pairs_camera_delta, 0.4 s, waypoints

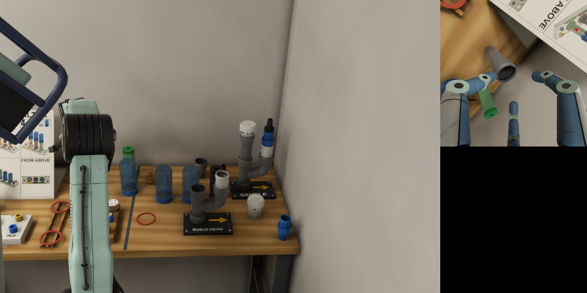R -468 10 1425, -21 43 88, -21 -90 39, 70, tips 0 -43 147, 38 22 147, -38 22 147. Base. Camera 896, 4 -87 -50

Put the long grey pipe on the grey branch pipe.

position x=-4 y=+43 z=+28 grip=-1 thumb thumb_x=+0 thumb_y=+0 thumb_z=+0 index index_x=+0 index_y=+0 index_z=+0 middle middle_x=+0 middle_y=+0 middle_z=+0 | base forward=+0 left=+0 turn_left=+0.0
